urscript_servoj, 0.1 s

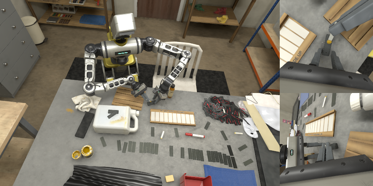R joints 72 14 -92 114 26 -66 119, 416 123 775, 57 53 -62, 6 -79 -62, 1. L joints 78 60 -87 111 -86 69 -38, 414 190 739, 2 -34 -94, -100 -8 0, 32. Torso joints 242. Base. Camera 1090 -158 1848, -56 18 -81, 25 97 4
servoj([1.2638, 0.2451, -1.6083, 1.9905, 0.4491, -1.1458, 2.0792]) # right
rq_move(252) # right
servoj([1.3634, 1.0496, -1.5221, 1.9288, -1.4967, 1.2008, -0.6590]) # left
rq_move(181) # left
set_torso([0.242])
set_base([0.000, 0.000, 0.0000])

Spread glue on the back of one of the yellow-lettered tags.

servoj([1.2607, 0.1750, -1.6295, 1.9372, 0.4188, -1.1595, 2.1128]) # right
rq_move(254) # right
servoj([1.3597, 1.0494, -1.5243, 1.9291, -1.5012, 1.1958, -0.6585]) # left
